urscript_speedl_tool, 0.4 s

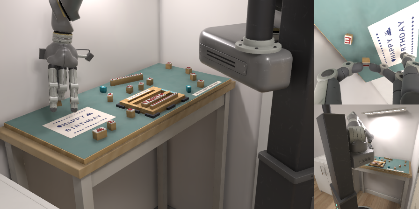R -320 463 1157, -15 98 -15, 40 -8 -91, 14, tips 0 -21 158, 30 101 174, 0 17 160, -30 103 173. Base. Camera 1387, -1 39 92, 100 1 0

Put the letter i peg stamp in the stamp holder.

speedl(in_tool([0.200, 0.047, -0.078, -0.08, 0.03, -0.29]), a=5)
rq_move(254)
set_thumb([0.000, 0.000, 0.000])
set_index([0.000, -0.011, 0.003])
set_middle([0.000, 0.000, 0.000])
set_ring([0.000, -0.011, 0.006])
set_base([0.000, 0.000, 0.000])
